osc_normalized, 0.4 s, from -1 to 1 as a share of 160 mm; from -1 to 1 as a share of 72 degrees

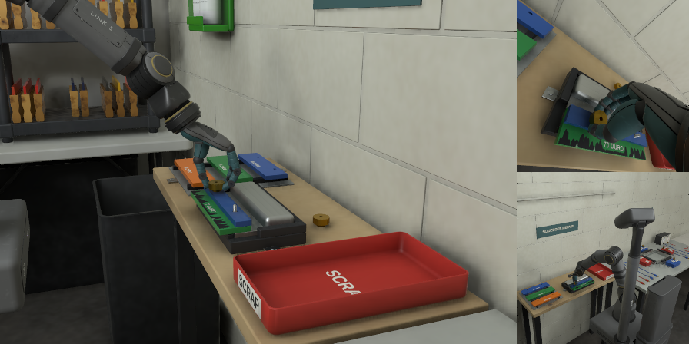R 496 45 62, -1 0 -100, 91 -40 -1, 19, tips 13 24 104, 20 55 105, 5 56 105. Base. Camera 245 -834 342, 34 90 -27, 94 -35 0

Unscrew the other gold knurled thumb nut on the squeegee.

[0.000, -0.004, 0.004, -0.004, -0.001, 0.306, 0.89, 0.000, 0.000, 0.000, 0.000, -0.002, -0.006, 0.000, 0.000, 0.000, 0.000, 0.000, 0.000]
